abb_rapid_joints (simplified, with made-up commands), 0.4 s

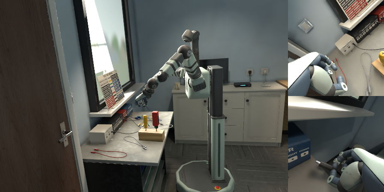R joints 103 50 49 96 57 38 45, 556 -397 94, 48 14 -87, 16 -98 -6, 0, tips 14 31 90, 18 44 92, 5 37 53, -8 36 47. L joints 162 25 -32 106 -26 -24 -31, 481 384 306, -3 -17 -98, -99 16 0, 10, tips 15 -24 90, 14 -55 91, 5 -37 62, -8 -34 56. Torso joints 735. Base. Camera 341 1750 739, 8 -96 -25, -99 -6 -8
T_ROB_R: MoveAbsJ [102.6,50.3,49.2,95.8,57.5,38.2,45.4], v10, fine, tool0;
T_ROB_R: g_MoveTo 0.0;
T_ROB_R: Set_thumb [14.3,30.5,90.5];
T_ROB_R: Set_index [18.3,43.8,91.7];
T_ROB_R: Set_middle [5.0,37.3,53.3];
T_ROB_R: Set_ring [-8.4,36.4,47.4];
T_ROB_L: MoveAbsJ [162.2,24.5,-32.2,105.6,-26.0,-24.2,-30.9], v10, fine, tool0;
T_ROB_L: g_MoveTo 9.5;
T_ROB_L: Set_thumb [14.9,-23.7,90.3];
T_ROB_L: Set_index [14.5,-55.0,91.5];
T_ROB_L: Set_middle [5.0,-36.6,62.1];
T_ROB_L: Set_ring [-8.2,-33.8,55.8];
Set_torso [734.8];
Set_base [0.0,0.0,0.0];

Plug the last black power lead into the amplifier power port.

T_ROB_R: MoveAbsJ [90.5,32.3,53.7,65.6,67.1,27.0,61.6], v400, fine, tool0;
T_ROB_R: Set_thumb [15.6,38.6,86.5];
T_ROB_R: Set_index [17.2,36.7,87.3];
T_ROB_R: Set_middle [5.0,38.3,52.3];
T_ROB_R: Set_ring [-8.4,36.4,46.3];
T_ROB_L: MoveAbsJ [162.4,24.5,-32.4,105.9,-26.1,-24.2,-31.0], v10, fine, tool0;
T_ROB_L: g_MoveTo 9.3;
T_ROB_L: Set_thumb [14.8,-23.9,90.2];
T_ROB_L: Set_index [14.4,-54.7,91.2];
T_ROB_L: Set_middle [4.7,-37.1,62.6];
T_ROB_L: Set_ring [-8.2,-34.4,55.5];
Set_base [0.0,0.1,0.0];
